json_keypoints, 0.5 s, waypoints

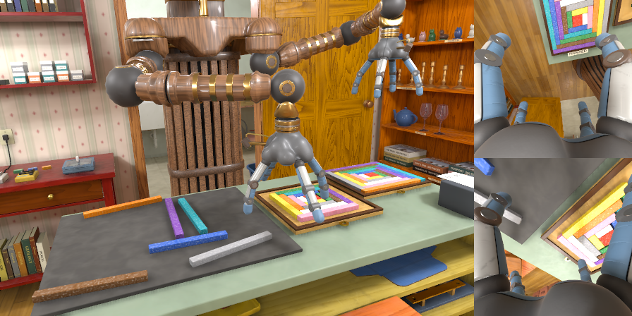R 749 14 76, 1 0 -100, -2 100 0, 195, tips 0 -108 179, 146 0 158, 0 108 179, -143 0 160. L 465 552 297, 0 0 -100, 57 -82 0, 195, tips 0 110 179, 110 0 179, 0 -110 179, -110 0 179. Camera 1461 -349 418, -91 30 -27, 32 95 -4
{"right": {"points": [748.5, 13.9, 196.1, 751.1, -93.9, 76.3, 747.1, 121.5, 75.9], "thumb": [0.0, -107.9, 178.9], "index": [145.6, 0.3, 157.8], "middle": [-0.3, 107.9, 178.8], "ring": [-142.8, -0.2, 160.4]}, "left": {"points": [464.9, 552.8, 417.2, 526.4, 464.1, 297.4, 403.3, 640.9, 297.0], "thumb": [0.0, 109.7, 178.8], "index": [109.8, 0.0, 178.8], "middle": [0.0, -109.7, 178.9], "ring": [-109.8, 0.0, 178.8]}}

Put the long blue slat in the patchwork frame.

{"right": {"points": [747.9, -188.8, 188.4, 747.7, -296.5, 68.5, 749.2, -81.4, 68.2], "thumb": [0.0, -107.2, 178.8], "index": [145.5, 0.3, 158.0], "middle": [-0.3, 107.8, 178.9], "ring": [-146.8, -0.2, 156.8]}, "left": {"points": [465.1, 553.1, 417.4, 526.5, 464.4, 297.5, 403.6, 641.3, 297.2]}}
